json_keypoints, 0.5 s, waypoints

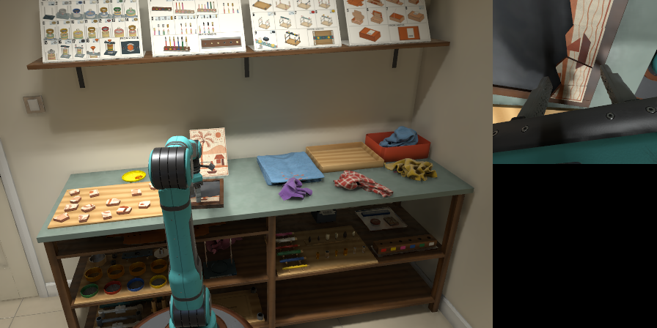R 451 237 45, 0 0 -100, -56 -83 0, 72. Base. Camera -784 -725 905, 79 45 -42, 48 -88 -3
{"arm": {"points": [450.9, 237.4, 165.5, 476.4, 275.4, 45.4, 425.0, 199.2, 45.5]}, "base": [0.0, 0.0, 0.000]}

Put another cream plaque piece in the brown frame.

{"arm": {"points": [370.7, 385.9, 187.8, 373.4, 432.1, 67.9, 368.2, 340.3, 67.7]}, "base": [-0.1, 0.1, 0.000]}
